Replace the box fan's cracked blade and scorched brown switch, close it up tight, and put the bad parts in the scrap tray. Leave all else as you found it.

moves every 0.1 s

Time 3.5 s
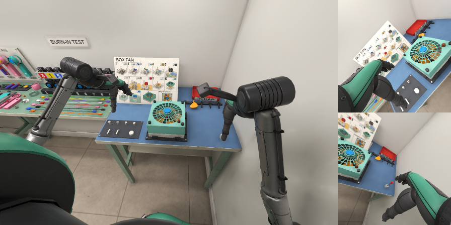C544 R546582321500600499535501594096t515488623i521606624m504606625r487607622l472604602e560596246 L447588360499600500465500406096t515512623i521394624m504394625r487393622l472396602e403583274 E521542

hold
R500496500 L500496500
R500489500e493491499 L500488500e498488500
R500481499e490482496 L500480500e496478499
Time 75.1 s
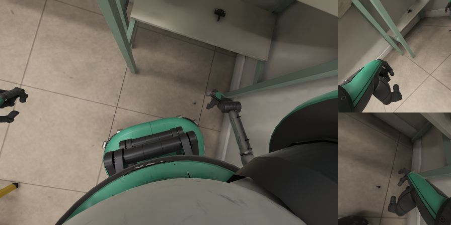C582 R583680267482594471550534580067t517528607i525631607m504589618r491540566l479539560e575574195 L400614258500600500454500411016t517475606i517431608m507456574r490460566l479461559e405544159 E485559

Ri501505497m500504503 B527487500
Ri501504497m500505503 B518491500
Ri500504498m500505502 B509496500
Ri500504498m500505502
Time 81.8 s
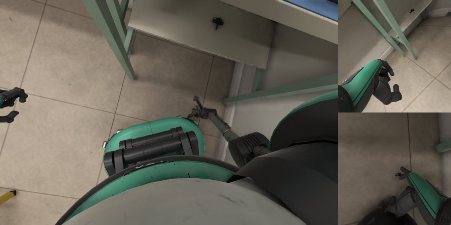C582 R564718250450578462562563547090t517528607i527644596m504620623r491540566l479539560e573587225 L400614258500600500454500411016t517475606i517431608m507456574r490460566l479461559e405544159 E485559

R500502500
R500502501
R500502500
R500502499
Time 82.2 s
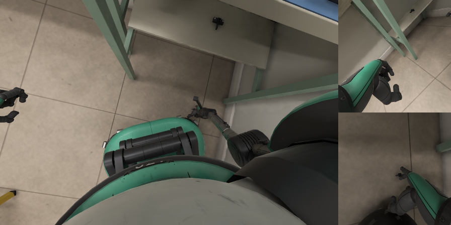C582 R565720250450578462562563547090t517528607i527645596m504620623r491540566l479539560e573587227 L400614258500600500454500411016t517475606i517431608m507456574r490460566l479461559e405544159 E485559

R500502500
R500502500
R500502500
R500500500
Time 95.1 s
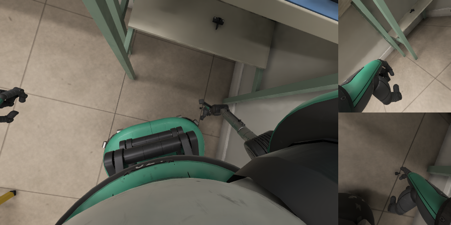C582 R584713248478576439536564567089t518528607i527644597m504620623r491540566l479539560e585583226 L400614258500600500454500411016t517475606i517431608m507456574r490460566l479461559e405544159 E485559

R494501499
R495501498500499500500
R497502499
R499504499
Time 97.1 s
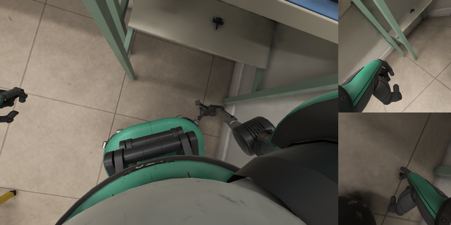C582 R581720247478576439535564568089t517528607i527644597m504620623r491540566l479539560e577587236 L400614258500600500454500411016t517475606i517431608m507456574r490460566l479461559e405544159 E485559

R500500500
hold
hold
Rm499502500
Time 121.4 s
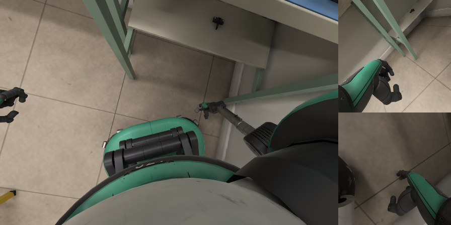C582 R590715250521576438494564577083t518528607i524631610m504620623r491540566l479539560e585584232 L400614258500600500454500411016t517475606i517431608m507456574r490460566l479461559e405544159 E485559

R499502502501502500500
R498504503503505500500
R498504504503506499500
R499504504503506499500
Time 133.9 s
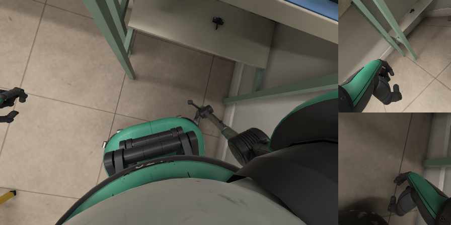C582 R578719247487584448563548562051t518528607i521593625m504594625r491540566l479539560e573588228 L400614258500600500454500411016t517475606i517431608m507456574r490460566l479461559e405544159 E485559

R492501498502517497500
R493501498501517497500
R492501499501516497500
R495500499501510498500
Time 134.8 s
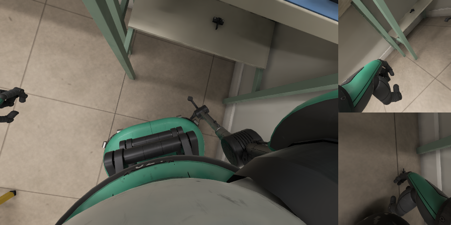C582 R574720247478587455580543543054t518528607i521595625m504598625r491540566l479539560e568588227 L400614258500600500454500411016t517475606i517431608m507456574r490460566l479461559e405544159 E485559

Ri500510498m501524495
Ri500511497m500522492
Rm500516494
Ri500506499m500512495
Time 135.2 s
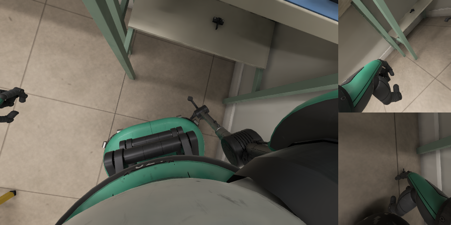C582 R574720247478587455580543543076t518528607i522608623m504629617r491540566l479539560e568588227 L400614258500600500454500411016t517475606i517431608m507456574r490460566l479461559e405544159 E485559

Ri500505499m500509497
Rm500508497
Rm500507496
R500500500m500506497
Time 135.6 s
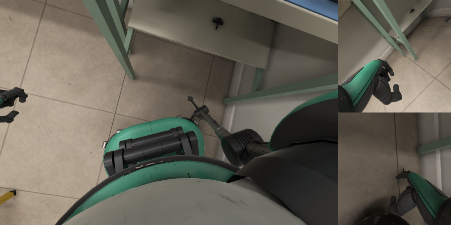C582 R574720247478587455580543543084t517528607i522613621m504640613r491540566l479539560e568588227 L400614258500600500454500411016t517475606i517431608m507456574r490460566l479461559e405544159 E485559

hold
hold
R506500494500504500500
R513500488501508499500
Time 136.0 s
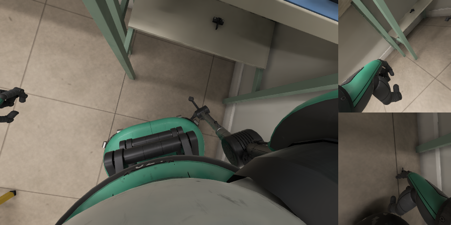C582 R575720245476587456582542540086t518528607i522613621m504644611r491540566l479539560e568588227 L400614258500600500454500411016t517475606i517431608m507456574r490460566l479461559e405544159 E485559

R516499484501509499500
R514499486501508500500
R509500491501505500500
hold
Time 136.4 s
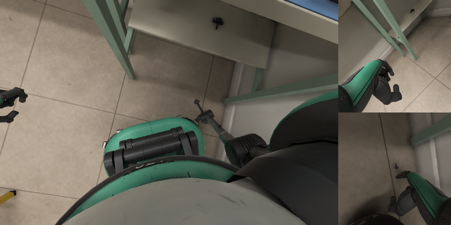C582 R580720241473587460585541532086t517528607i522613621m504644611r491540566l479539560e570588224 L400614258500600500454500411016t517475606i517431608m507456574r490460566l479461559e405544159 E485559

hold
hold
B503499500
R500499500 B510495500
B518491500
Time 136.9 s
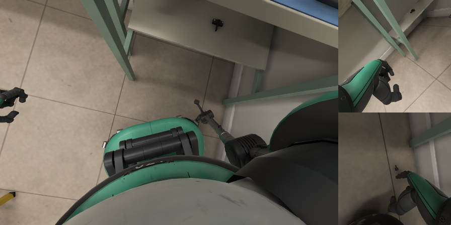C582 R580720241473588460585541533086t517528607i522613621m504644611r491540566l479539560e570588223 L400614258500600501454500411016t517475606i517431608m507456574r490460566l479461559e405545158 E485559

B520489500
B514492500
hold
hold
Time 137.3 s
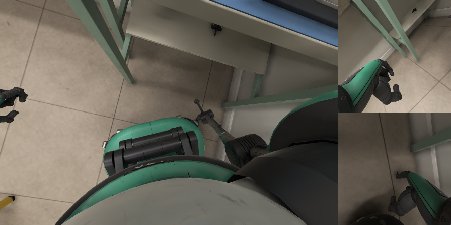C582 R580720241473587460585541532086t518528607i522613621m504644611r491540566l479539560e571587224 L400614258500600500454500411016t517475606i517431608m507456574r490460566l479461559e405544159 E485559

hold
hold
hold
R500500500
hold
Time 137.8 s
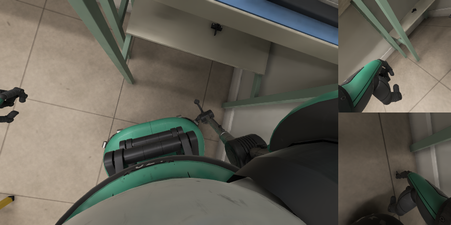C582 R580720241473587460585541532086t517528607i522613621m504644611r491540566l479539560e571587224 L400614258500600500454500411016t517475606i517431608m507456574r490460566l479461559e405544159 E485559

hold
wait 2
R501502499
R502504498
R501505499
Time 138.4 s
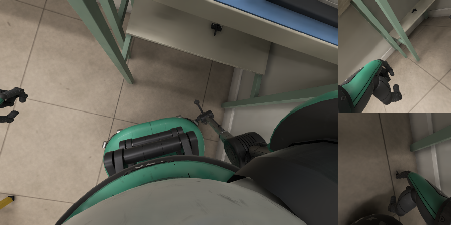C582 R581721240473587460585541532086t518528607i522613621m504644611r491540566l479539560e570588225 L400614258500600500454500411016t517475606i517431608m507456574r490460566l479461559e405544159 E485559

R500505500
R500504500
R500504501
R500504500
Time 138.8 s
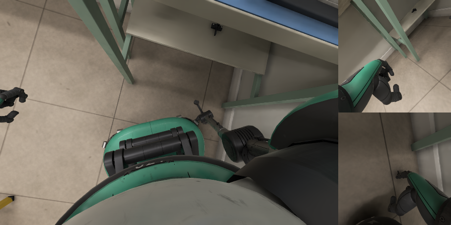C582 R580723240473587460585541533086t517528607i522613621m504644611r491540566l479539560e569589230 L400614258500600500454500411016t517475606i517431608m507456574r490460566l479461559e405544159 E485559

R500503500
R500502500
R500502500
hold
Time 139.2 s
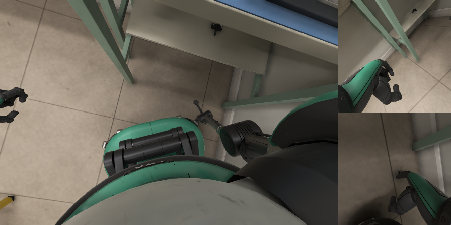C582 R580724240473587460585541533086t518528607i522613621m504644611r491540566l479539560e567589234 L400614258500600500454500411016t517475606i517431608m507456574r490460566l479461559e405544159 E485559

R500501500
hold
hold
Ri501499501
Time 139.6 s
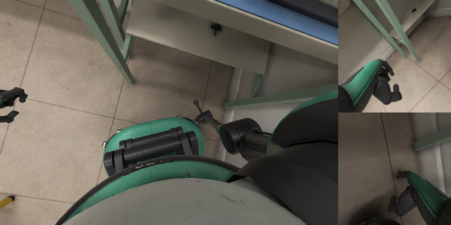C582 R580725240473587460585541533086t517528607i522613621m504644611r491540566l479539560e567589236 L400614258500600500454500411016t517475606i517431608m507456574r490460566l479461559e405544159 E485559

Ri501500500
hold
hold
Ri500503499
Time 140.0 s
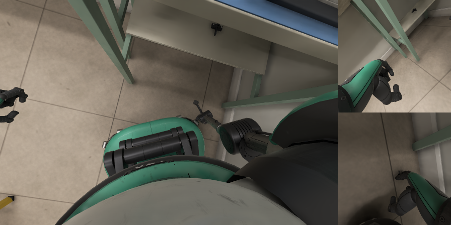C582 R580725240473587460585541533084t517528607i522609623m504644611r491540566l479539560e567589236 L400614258500600500454500411016t517475606i517431608m507456574r490460566l479461559e405544159 E485559

hold
hold
R502500501
R503500502
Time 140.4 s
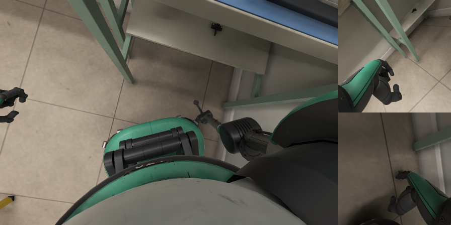C582 R581725240473587460585541533085t518528607i522612622m504644611r491540566l479539560e567589236 L400614258500600500454500411016t517475606i517431608m507456574r490460566l479461559e405544159 E485559

hold
hold
Ri500502499
hold
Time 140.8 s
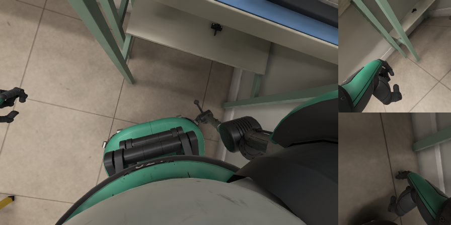C582 R581725241473587460585541533086t517528607i522612622m504644611r491540566l479539560e567589237 L400614258500600500454500411016t517475606i517431608m507456574r490460566l479461559e405544159 E485559

hold
Ri500501500
hold
hold
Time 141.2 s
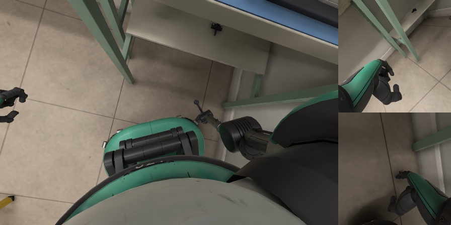C582 R581725241473587460585541533086t517528607i522613621m504644611r491540566l479539560e567589237 L400614258500600500454500411016t517475606i517431608m507456574r490460566l479461559e405544159 E485559

hold
Ri499501500m500492505
Ri499502499m500489507
Rm500489506
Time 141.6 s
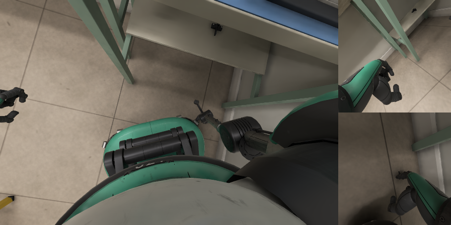C582 R581725241473588460585541533082t518528607i521613621m504638615r491540566l479539560e567589237 L400614258500600500454500411016t517475606i517431608m507456574r490460566l479461559e405544159 E485559

Ri500501500m500487507
Ri501500500m501484507
Rm501482508
Ri500502499m503482507
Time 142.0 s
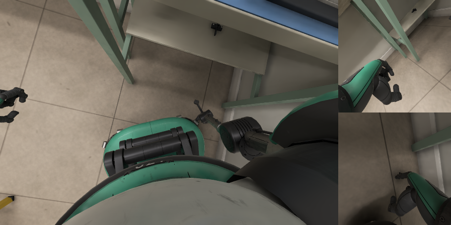C582 R581725241474588460585541533076t517528607i524611622m502626621r491540566l479539560e567589237 L400614258500600500454500411016t517475606i517431608m507456574r490460566l479461559e405544159 E485559

Ri498504498m505487506
Ri496507497m507494503
Ri493507497m509501501
Ri490505497m512508497
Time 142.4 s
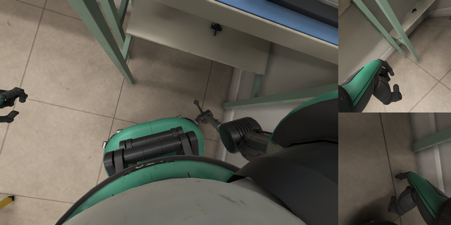C582 R581725241474588460586540533076t518528607i524613621m502624622r491540566l479539560e567589237 L400614258500600500454500411016t517475606i517431608m507456574r490460566l479461559e406544159 E485559

Ri488504497m514512494
Ri486502498m517516490
Ri487500498m518513489
Ri496502499m510502496
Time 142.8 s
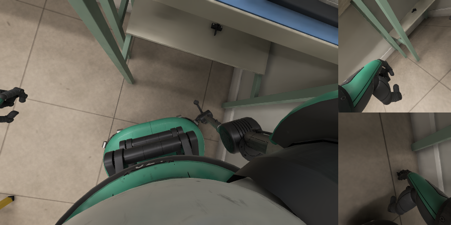C582 R581725240474588460586540532085t517528607i511613620m517642611r491540566l479539560e567589236 L400614258500600500454500411016t517475606i517431608m507456574r490460566l479461559e405544159 E485559

Ri507502500m503498500
Ri510501501m503498500
Ri509499502m504499499
Rm505499499
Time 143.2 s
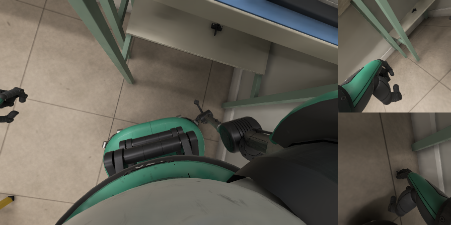C582 R581725241473588460585541532084t518528607i521614621m520641610r491540566l479539560e567589237 L400614258500600500454500411016t517475606i517431608m507456574r490460566l479461559e405544159 E485559

Rm505499498
Rm505500498
Rm505500498
hold
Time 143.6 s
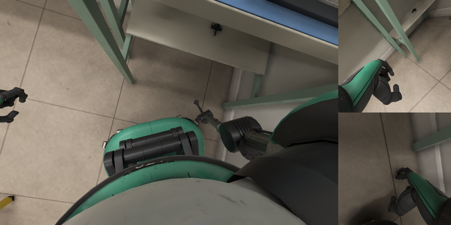C582 R581725241473587460585541533083t517528607i522611622m526640607r491540566l479539560e567589237 L400614258500600500454500411016t517475606i517431608m507456574r490460566l479461559e405544159 E485559

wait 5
Ri501507496
hold
hold
hold
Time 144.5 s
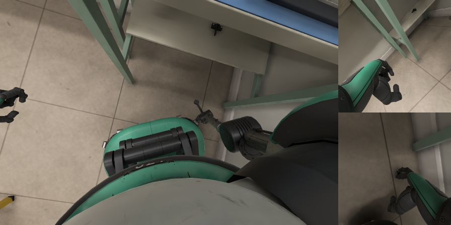C582 R581725241473587460585541533085t518528607i522614621m527640607r491540566l479539560e567589237 L400614258500600500454500411016t517475606i517431608m507456574r490460566l479461559e405544159 E485559

hold
hold
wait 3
Ri501509495
hold
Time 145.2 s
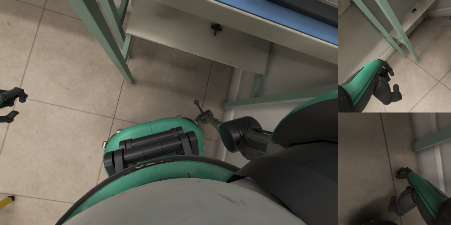C582 R581725241473587460585541533086t517528607i523616620m527641607r491540566l479539560e567589237 L400614258500600500454500411016t517475606i517431608m507456574r490460566l479461559e405544159 E485559

Ri501508495
Ri501509494m501499500
Ri501509494m500499500
Rm500499499
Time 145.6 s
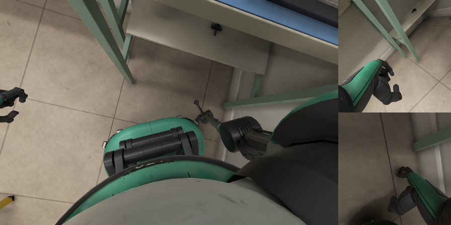C582 R581725241473587460585541533090t517528607i523621617m528644603r491540566l479539560e567589237 L400614258500600500454500411016t517475606i517431608m507456574r490460566l479461559e405544159 E485559

Ri501509494m500499500
Ri501509494m500499500
Ri500509493m500499500
Ri500506495m500498501
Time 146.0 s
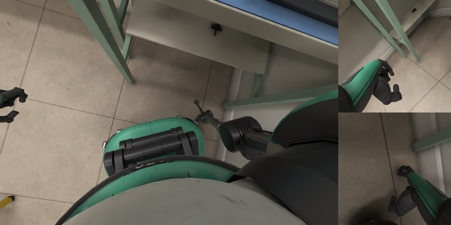C582 R581725241473587460585541533094t517528607i523626613m528648598r491540566l479539560e567589237 L400614258500600500454500411016t517475606i517431608m507456574r490460566l479461559e405544159 E485559

Ri500502498m500498501
Ri500497502m500498500
Ri500492506
Ri500495504
